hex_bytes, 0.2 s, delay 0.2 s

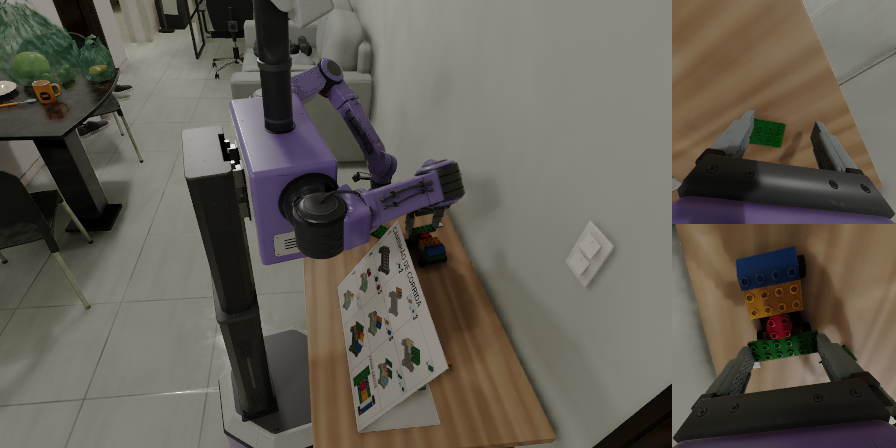R 312 853 971, 0 100 1, -95 1 -32, 88. L 171 888 1069, 0 100 0, 61 0 79, 80. Base. Camera 934, 2 66 75, 100 -3 0

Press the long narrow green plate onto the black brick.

80280080C80080080033C800800800800800800277800800800
